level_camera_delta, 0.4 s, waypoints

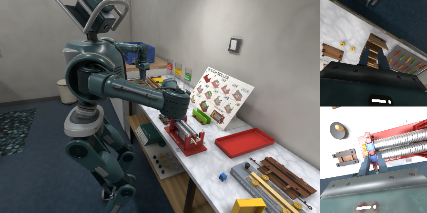R 111 501 800, 25 96 11, 41 0 -91, 23. L -109 421 1193, 1 100 0, -64 0 77, 25. Base. Camera 597, 2 48 88, 100 -4 0

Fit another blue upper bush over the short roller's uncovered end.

R501497500500500500510 L500500500
